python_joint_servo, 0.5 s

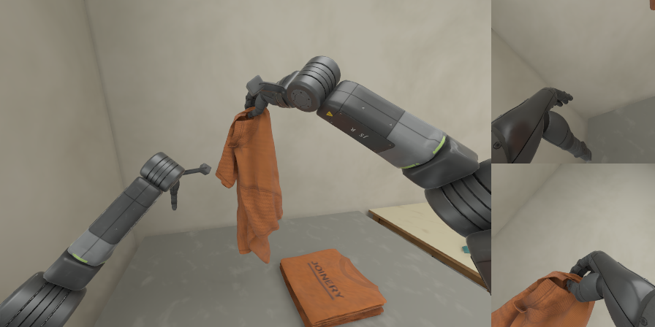R joints 119 30 -74 81 -123 54 -135, 597 -70 741, 72 26 -64, 60 22 77, 0, tips 17 46 121, 21 63 126, 4 60 125, -13 55 120, -28 58 109. L joints 77 21 -42 90 11 -101 48, 628 199 479, 40 16 -90, -84 -34 -43, 96, tips 15 12 123, 21 -106 124, 4 -106 125, -13 -107 122, -28 -104 102. Torso joints 387. Base. Head -5 15. Camera 87 -8 728, 96 -9 -26, -9 -100 0
right.servo_j([2.085, 0.526, -1.285, 1.421, -2.140, 0.936, -2.360])
right.gripper.move(0.000)
right.move_thumb(0.017, 0.046, 0.121)
right.move_index(0.021, 0.063, 0.126)
right.move_middle(0.004, 0.060, 0.125)
right.move_ring(-0.013, 0.055, 0.120)
right.move_little(-0.028, 0.058, 0.109)
left.servo_j([1.343, 0.365, -0.728, 1.574, 0.192, -1.765, 0.836])
left.gripper.move(0.096)
left.move_thumb(0.015, 0.012, 0.123)
left.move_index(0.021, -0.106, 0.124)
left.move_middle(0.004, -0.106, 0.125)
left.move_ring(-0.013, -0.107, 0.122)
left.move_little(-0.028, -0.104, 0.102)
torso.move(0.387)
base.move(0.000, 0.000, 0.000)
head.move(-0.089, 0.265)

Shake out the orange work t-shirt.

right.servo_j([2.086, 0.525, -1.285, 1.421, -2.140, 0.937, -2.361])
right.move_thumb(0.018, 0.065, 0.111)
right.move_index(0.020, 0.046, 0.119)
right.move_middle(0.004, 0.052, 0.122)
right.move_ring(-0.012, 0.055, 0.120)
left.servo_j([1.356, 0.374, -0.615, 1.566, 0.315, -1.730, 0.803])
left.gripper.move(0.080)
left.move_thumb(0.015, -0.001, 0.124)
left.move_index(0.021, -0.092, 0.125)
left.move_middle(0.004, -0.093, 0.125)
left.move_ring(-0.012, -0.093, 0.122)
left.move_little(-0.028, -0.096, 0.107)
head.move(-0.089, 0.263)
